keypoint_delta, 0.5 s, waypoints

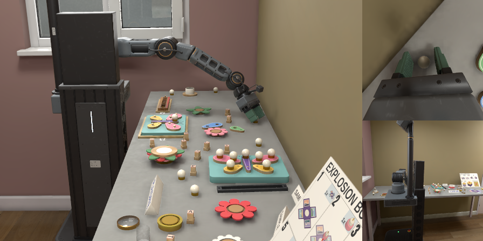R 325 584 1864, 49 79 -38, -62 0 -78, 49. Base. Camera 612, -1 30 95, 100 2 0

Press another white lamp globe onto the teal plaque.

R499500500479500473521500527 B500500500
